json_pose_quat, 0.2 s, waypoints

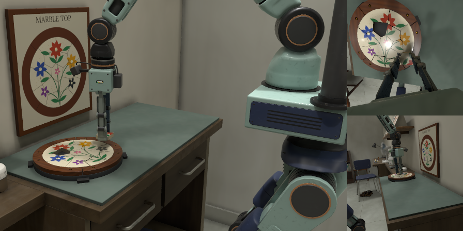R 501 169 86, 1 0 -100, 43 -90 0, 40. Base. Camera -116 1009 468, 41 -86 -31, -90 -44 4
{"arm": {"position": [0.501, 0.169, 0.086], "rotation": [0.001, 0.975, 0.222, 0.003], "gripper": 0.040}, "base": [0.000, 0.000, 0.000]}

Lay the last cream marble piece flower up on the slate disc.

{"arm": {"position": [0.519, 0.191, 0.085], "rotation": [0.001, 0.930, 0.367, 0.003], "gripper": 0.034}}
